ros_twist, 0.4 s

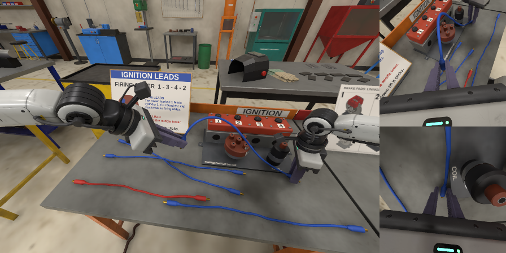R 425 -395 24, -7 -18 -98, 92 -40 0, 23. L 444 33 194, 34 -62 -71, -88 -47 -1, 14. Base. Camera 154 1 505, 76 1 -65, 1 -100 0

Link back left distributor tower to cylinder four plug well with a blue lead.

right_twist: {linear: {x: 0.000, y: 0.000, z: 0.000}, angular: {x: -0.01, y: 0.00, z: 0.00}}
right_gripper: {position: 0.000}
left_twist: {linear: {x: 0.000, y: 0.000, z: 0.000}, angular: {x: 0.00, y: 0.00, z: 0.00}}
left_gripper: {position: 0.000}
cmd_vel: {linear: {x: 0.000, y: 0.000}, angular: {z: 0.000}}
